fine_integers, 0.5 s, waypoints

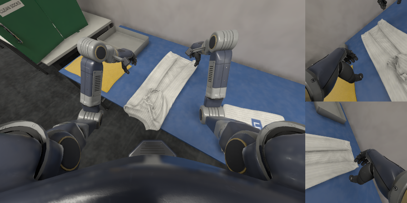R 585 -237 193, 14 -15 -98, 98 19 11, 50, tips 15 14 125, 21 79 126, 4 80 125, -13 80 121, -28 82 109. L 527 120 193, 12 -7 -99, -88 45 -14, 50, tips 15 -15 124, 21 -79 125, 4 -79 125, -13 -80 122, -28 -81 109. Base. Head 0 62. Camera 97 0 601, 47 0 -88, 0 -100 0
58483,-23722,19339,18746,22599,-414,4987,1482,1433,12468,2105,7883,12560,414,7958,12531,-1272,7997,12150,-2750,8190,10926,52657,11990,19256,-15932,26177,-1894,4966,1491,-1475,12444,2111,-7935,12536,393,-7946,12528,-1288,-7966,12186,-2781,-8148,10941,0,0,0,13,10821

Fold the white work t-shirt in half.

58540,-23659,19315,18744,22600,-422,5017,1494,1410,12468,2102,7901,12561,418,7963,12527,-1282,7998,12152,-2711,8184,10920,52705,12048,19164,-15936,26181,-1895,4956,1505,-1451,12445,2108,-7955,12538,390,-7954,12525,-1286,-7984,12188,-2776,-8167,10938,7819,8148,-2968,14,10801
